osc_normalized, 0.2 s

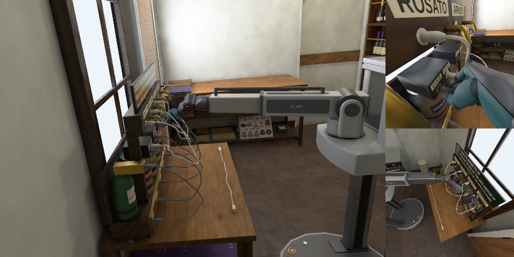R 870 -294 300, 68 5 -73, 8 -100 0, 0, tips 14 41 121, 15 66 123, 7 32 70, -8 29 64, -17 31 56. Base. Camera 686 1162 798, 2 -94 -34, -100 1 -8

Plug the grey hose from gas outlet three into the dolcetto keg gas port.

[0.029, 0.007, -0.002, 0.000, 0.000, 0.000, 1.00, 0.000, 0.000, 0.000, 0.000, 0.000, 0.000, 0.000, 0.000, 0.000, 0.000, 0.000, 0.000, 0.000, 0.000, 0.000, 0.000, 0.000, 0.000]
